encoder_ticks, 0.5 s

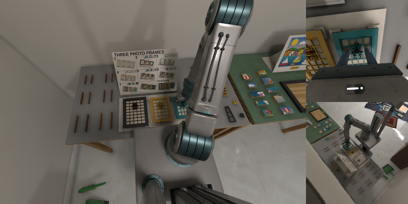R joints 20 44 1 138 27 -3 -46, 362 -104 26, 0 -1 -100, -1 -100 1, 49. Torso joints 615. Base. Head -6 62. Camera -12 143 797, 47 -5 -88, -10 -99 0
2272,2553,2060,3615,2359,2017,1527,49,615,0,0,2048,1981,2754

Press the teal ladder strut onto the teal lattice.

2209,2451,1992,3638,2356,2107,1540,49,615,0,0,2048,1980,2754
